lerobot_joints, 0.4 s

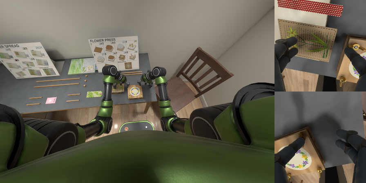R joints -5 1 113 40 -94 120, 472 -105 51, 2 6 -100, -26 -96 -6, 60, tips 0 -39 145, 12 38 146, -12 37 147. L joints -11 6 110 32 -106 114, 473 105 59, 0 15 -99, 1 -99 -15, 92, tips 0 57 145, 12 -52 147, -12 -52 147. Torso joints 598. Base. Camera 86 -7 782, 41 -3 -91, -9 -100 0
{"right_j1.pos": -5.5, "right_j2.pos": 0.9, "right_j3.pos": 112.7, "right_j4.pos": 40.2, "right_j5.pos": -93.7, "right_j6.pos": 120.3, "right_grip.pos": 48, "right_thumb_x.pos": 0.0, "right_thumb_y.pos": -39.4, "right_thumb_z.pos": 144.9, "right_index_x.pos": 11.5, "right_index_y.pos": 38.0, "right_index_z.pos": 146.4, "right_middle_x.pos": -11.5, "right_middle_y.pos": 37.5, "right_middle_z.pos": 146.8, "left_j1.pos": -11.1, "left_j2.pos": 6.2, "left_j3.pos": 109.9, "left_j4.pos": 32.4, "left_j5.pos": -106.3, "left_j6.pos": 113.5, "left_grip.pos": 73, "left_thumb_x.pos": 0.0, "left_thumb_y.pos": 57.1, "left_thumb_z.pos": 144.8, "left_index_x.pos": 11.5, "left_index_y.pos": -51.8, "left_index_z.pos": 146.7, "left_middle_x.pos": -11.5, "left_middle_y.pos": -51.7, "left_middle_z.pos": 146.9, "t1.pos": 598.4, "forward.pos": 0.0, "left.pos": 0.0, "turn_left.pos": 0.0}

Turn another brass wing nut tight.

{"right_j1.pos": -7.3, "right_j2.pos": 1.2, "right_j3.pos": 110.1, "right_j4.pos": 36.6, "right_j5.pos": -93.0, "right_j6.pos": 120.8, "right_grip.pos": 56, "right_thumb_x.pos": 0.0, "right_thumb_y.pos": -50.4, "right_thumb_z.pos": 147.9, "right_index_x.pos": 11.5, "right_index_y.pos": 38.3, "right_index_z.pos": 146.5, "right_middle_x.pos": -11.5, "right_middle_y.pos": 37.8, "right_middle_z.pos": 146.9, "left_j1.pos": -14.1, "left_j2.pos": 10.8, "left_j3.pos": 104.3, "left_j4.pos": 31.4, "left_j5.pos": -103.9, "left_j6.pos": 115.3, "left_grip.pos": 69, "left_thumb_x.pos": 0.0, "left_thumb_y.pos": 51.4, "left_thumb_z.pos": 146.0, "left_index_x.pos": 11.5, "left_index_y.pos": -52.1, "left_index_z.pos": 146.7, "left_middle_x.pos": -11.5, "left_middle_y.pos": -52.2, "left_middle_z.pos": 146.8, "t1.pos": 597.0, "forward.pos": -0.1, "left.pos": 0.1, "turn_left.pos": 0.0}
